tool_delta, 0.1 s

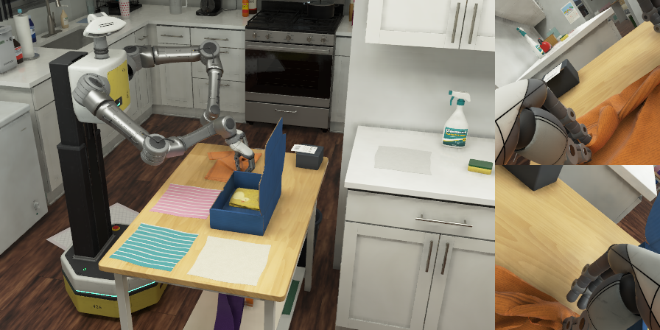R -22 1187 2306, -15 99 4, 96 16 -25, 19, tips 16 33 135, 25 68 136, 6 68 135, -11 68 132. L -31 1212 2531, 30 95 -8, -92 31 24, 0, tips 17 -40 135, 26 -54 136, 8 -54 137, -11 -51 131. Base. Camera 1245, 0 45 89, 100 0 0

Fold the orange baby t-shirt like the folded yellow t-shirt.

R501492512506499500500t500500500i500501500m500500500r500500500 L500500500t502487496i498507497m499506497r500500500 B500500500
